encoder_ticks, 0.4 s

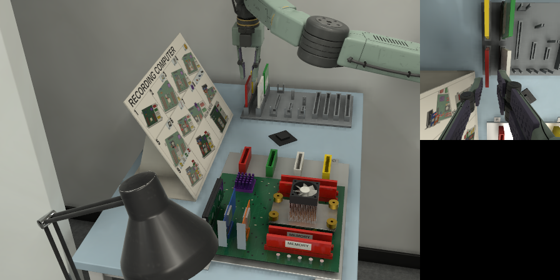R joints -18 104 92 75 76 92 33, 791 -208 142, 0 1 -100, -100 0 0, 24. Torso joints 618. Base. Camera 512 1165 809, 24 -81 -54, -97 -25 -5
1842,3237,3090,2906,2910,3099,2418,24,618,0,0,2048

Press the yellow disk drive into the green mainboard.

2003,3224,3111,2753,2918,3112,2409,24,618,0,0,2048
